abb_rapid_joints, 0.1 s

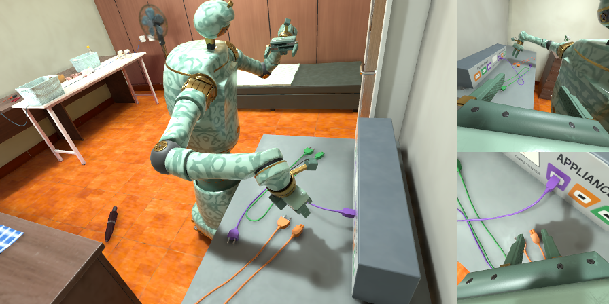R joints -17 81 34 88 128 -94 -21, 446 -559 906, 29 27 -92, 67 -74 0, 35. L joints 46 44 -6 128 -80 89 -58, 367 129 1120, -14 -97 -19, -99 15 0, 110. Torso joints 241. Base. Camera 456 -1057 1465, -28 77 -57, 96 21 -18
T_ROB_R: MoveAbsJ [-16.6,81.3,33.6,88.1,128.5,-94.4,-21.4], vmax, fine, tool0;
T_ROB_R: g_MoveTo 34.7;
T_ROB_L: MoveAbsJ [46.0,43.6,-5.7,127.9,-79.6,89.3,-57.7], vmax, fine, tool0;
T_ROB_L: g_MoveTo 110.0;
Set_torso [240.7];
Set_base [0.0,0.0,0.0];

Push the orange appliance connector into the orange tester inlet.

T_ROB_R: MoveAbsJ [-15.4,80.9,28.2,84.8,130.9,-92.3,-34.2], vmax, fine, tool0;
